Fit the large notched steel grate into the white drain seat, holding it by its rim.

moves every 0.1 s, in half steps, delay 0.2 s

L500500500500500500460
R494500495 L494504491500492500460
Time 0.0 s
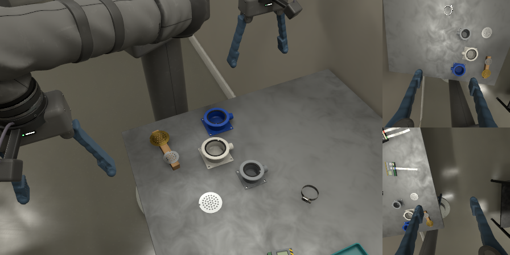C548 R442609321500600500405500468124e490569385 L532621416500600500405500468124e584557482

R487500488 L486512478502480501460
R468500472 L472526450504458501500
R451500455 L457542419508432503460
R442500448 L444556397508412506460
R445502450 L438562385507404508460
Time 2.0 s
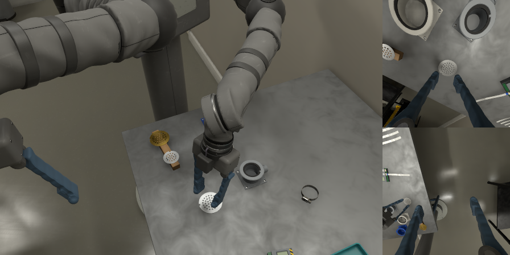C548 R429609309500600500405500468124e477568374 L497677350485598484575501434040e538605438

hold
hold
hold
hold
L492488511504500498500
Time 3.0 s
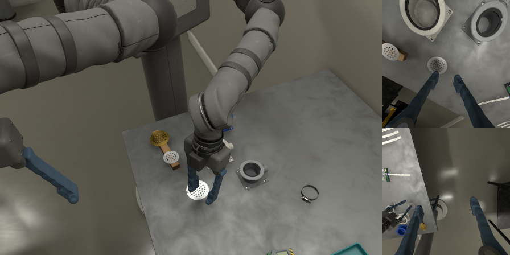C548 R429609310500600500405500468124e477568374 L493677355489598486576499435040e539604437

L495508506503500500500
hold
L500500500
hold
hold
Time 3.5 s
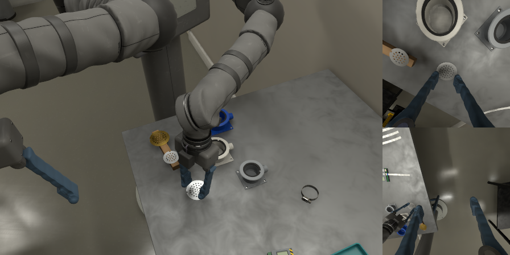C548 R429609309500600500405500468124e477568374 L489680360491599489576500436040e538605437

L498502499
L498504499e497512500
L498512499
L500518500
L500520500
L500516500
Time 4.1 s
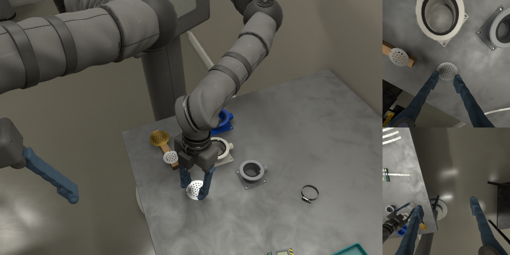C548 R429609309500600500405500468124e477568374 L489682359491599489576500436040e537607437

hold
L500504500
L503502502501500498500
L509504509505500496500
L515504516508500493500
L521504523511500491500
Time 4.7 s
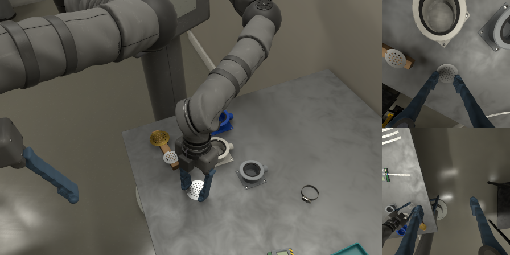C548 R429609310500600500405500468124e477568374 L489684360492599490576500436040e537608437

L517504520510500493500
L514502515508500493500
L507496508
L505488506502500497523
L507484510505500496500
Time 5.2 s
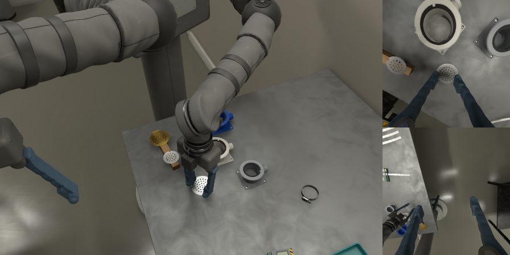C548 R429609310500600500405500468124e477568374 L492684363496600496576500436040e536606437

L511484515506500495500
L511490513506500495500
hold
hold
hold
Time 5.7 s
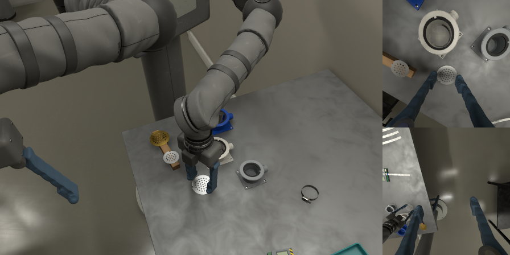C548 R429609309500600500405500468124e477568374 L494681365500600499576500436061e537603437

hold
hold
L498510499502502501500
L498518499502502501496
L498522499
L501520498
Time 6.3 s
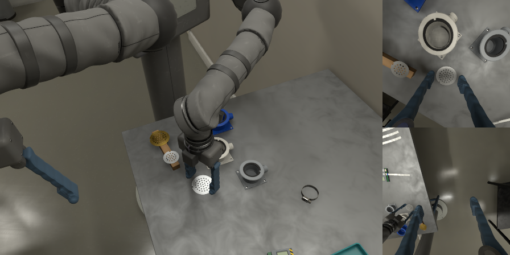C548 R429609310500600500405500468124e477568374 L494682366500600500576500435063e536603437

hold
L500508500
hold
L500508500500500500497
hold
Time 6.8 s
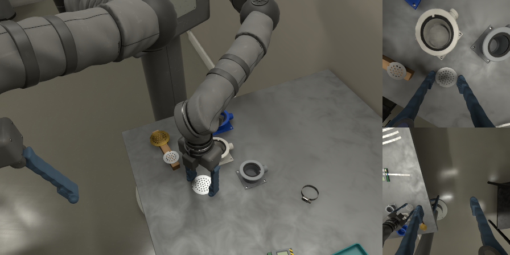C548 R429609310500600500405500468124e477568374 L494684365500600500576500435059e535605437

hold
hold
L500508500500500500494
hold
hold
hold
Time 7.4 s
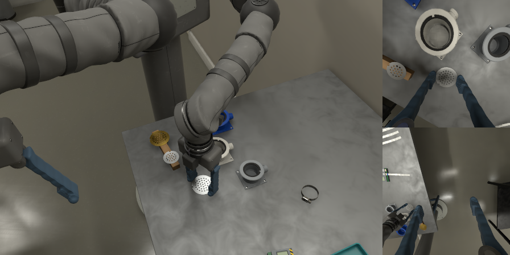C548 R429609310500600500405500468124e477568374 L494684365500600500576500435053e535605437

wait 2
L500500500500512500500
L500490500500524500500
L500472500500548500500
L500452500500568500500
L502440501500582500500
L502438501500588500500
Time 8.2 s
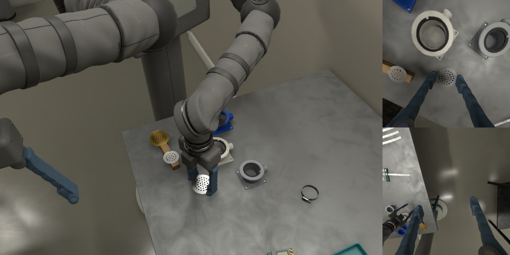C548 R429609309500600500405500468124e477568374 L494682365500600500563500422053e536601436

L502438504500588500500
L503442510500588500500
L508452523502588501500
L516464536502588501500e544468515
L522478548503588500500e555476520
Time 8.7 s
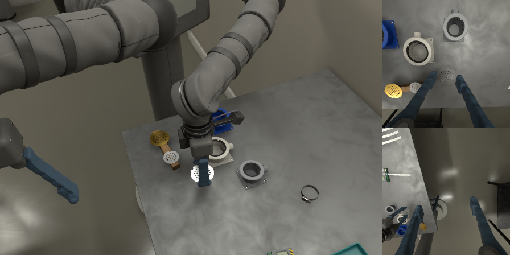C548 R429609309500600500405500468124e477568374 L494670366500600499509499400053e538592437

L522490555500588500500
L523500556500588500500
L523504556500588500500
L523510556503586500500
L520512557503582500500
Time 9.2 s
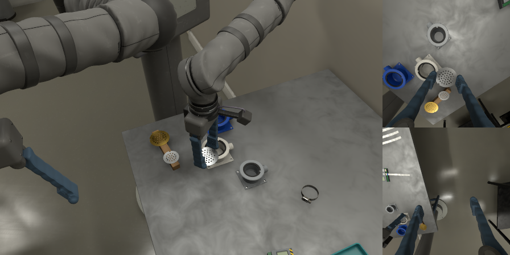C548 R429609310500600500405500468124e477568374 L499665377500600499440499420053e552585443

L520518554503570500500
L520522547503556500500
L515524533503538500500
L507520520502524501500
L503514510
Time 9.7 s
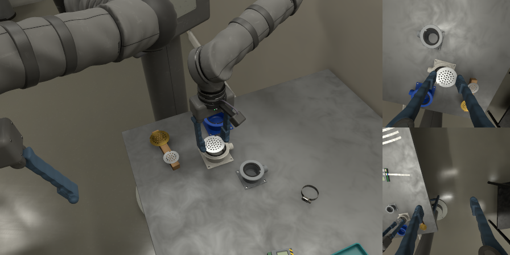C548 R429609310500600500405500468124e477568374 L503668388500600499408500460053e559583447

L500508503500504500500
hold
hold
hold
hold
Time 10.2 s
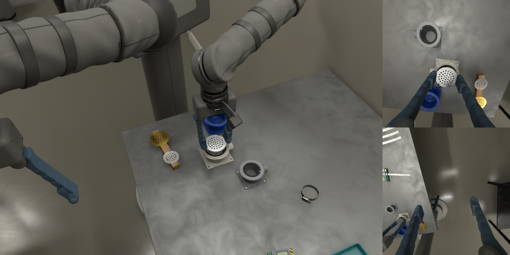C548 R429609309500600500405500468124e477568374 L504671390500600500404500470053e561584448

hold
L500510500
L500520500
L499526502500498500500
L500522500
L500516500
L500510500
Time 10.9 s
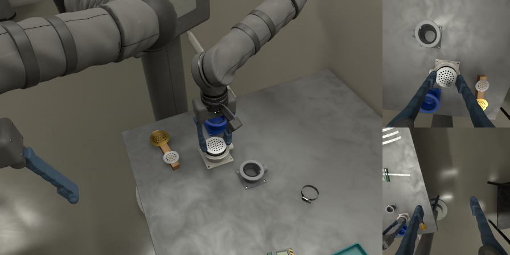C548 R429609309500600500405500468124e477568374 L504674390500600500405500470053e561587447

hold
hold
hold
L500500500500500500505
hold
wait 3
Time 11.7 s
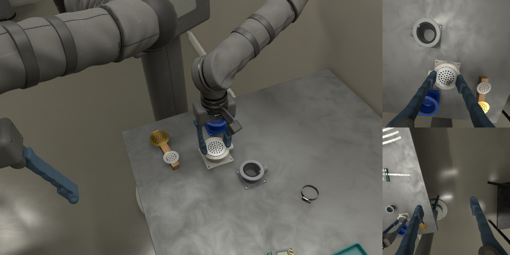C548 R429609309500600500405500468124e477568374 L504676390500600500405500469053e561587447

hold
hold
hold
hold
L500498500500500500482
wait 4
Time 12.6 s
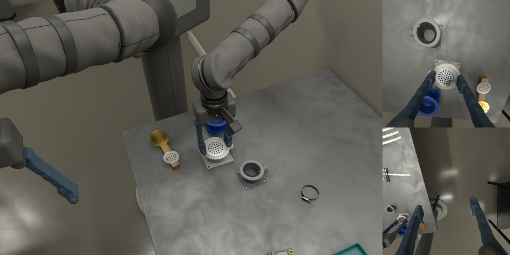C548 R429609309500600500405500468124e477568374 L504675390500600500405500469058e561587447

hold
hold
hold
L500502500
L500508500
L500512500
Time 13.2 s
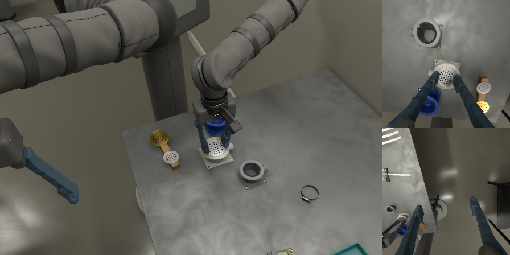C548 R429609309500600500405500468124e477568374 L504675390500600500405500469040e561587447

L500512500
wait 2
L500492500
L500470500500500500540e503488502
L500436500500500500540
L500410500500500500540
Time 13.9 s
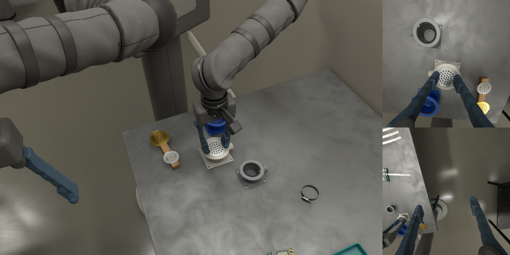C548 R429609309500600500405500468124e477568374 L504675390500600500405500469040e561587447

L500398500500500500540
L500400500500500500540
L499420502500500500540
L500444500502502501527
L500472500
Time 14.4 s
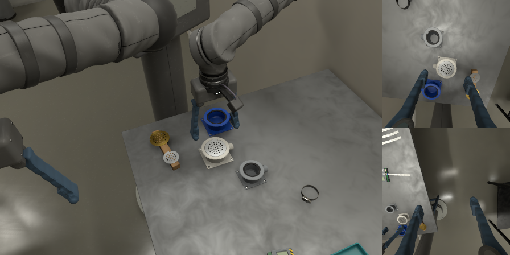C548 R429609310500600500405500468124e477568374 L504654390500600499405500469119e561575450

hold
hold
hold
L500500500
hold
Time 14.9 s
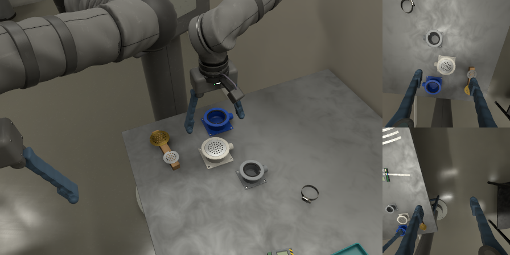C548 R429609309500600500405500468124e477568374 L504651390500600500405500470124e561572450

hold
hold
hold
hold
hold
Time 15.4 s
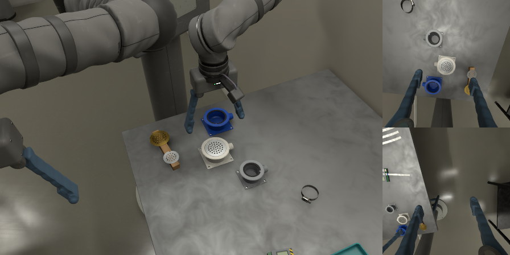C548 R429609309500600500405500468124e477568374 L504651390500600500405500470124e561572450

done
